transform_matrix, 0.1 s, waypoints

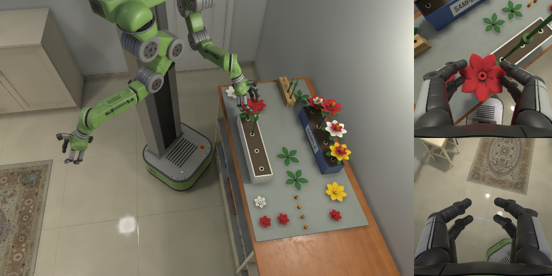R -27 -632 214, -31 -54 -78, -87 50 0, 40, tips 18 -28 146, 18 28 147, -18 28 147, -18 -28 147. L 467 93 213, 57 5 -82, 9 -100 0, 58, tips 18 38 146, 18 -36 146, -18 -44 147, -18 42 147. Base. Camera 791 -777 1314, -30 44 -85, 81 58 2
right matrix: -0.392 -0.865 -0.313 -0.027 -0.679 0.502 -0.536 -0.632 0.621 0.003 -0.784 0.214; gripper: 0.040; thumb: 0.018 -0.028 0.146; index: 0.018 0.028 0.147; middle: -0.018 0.028 0.147; ring: -0.018 -0.028 0.147
left matrix: 0.819 0.094 0.566 0.467 0.078 -0.996 0.052 0.093 0.568 0.002 -0.823 0.213; gripper: 0.058; thumb: 0.018 0.038 0.146; index: 0.018 -0.036 0.146; middle: -0.018 -0.044 0.147; ring: -0.018 0.042 0.147
base: 0.000 0.000 0.000

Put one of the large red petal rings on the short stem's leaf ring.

right matrix: -0.389 -0.867 -0.311 -0.027 -0.678 0.498 -0.541 -0.632 0.624 0.000 -0.781 0.215
left matrix: 0.819 0.093 0.566 0.468 0.078 -0.996 0.052 0.096 0.568 0.002 -0.823 0.192; middle: -0.018 -0.039 0.146; ring: -0.018 0.037 0.146
